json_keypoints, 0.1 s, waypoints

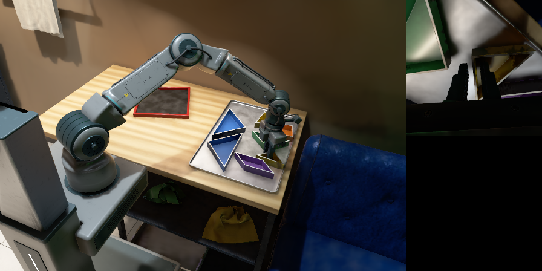R 471 -465 33, 0 -1 -100, -75 -67 0, 16. Base. Camera -472 -555 834, 73 27 -63, 38 -92 4
{"arm": {"points": [470.9, -464.1, 152.5, 484.3, -453.1, 32.5, 457.7, -476.8, 32.6]}, "base": [0.0, 0.0, 0.000]}

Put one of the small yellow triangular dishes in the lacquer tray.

{"arm": {"points": [470.0, -465.4, 152.9, 478.5, -458.4, 33.0, 463.6, -471.7, 32.8]}, "base": [-0.3, 0.0, 0.000]}
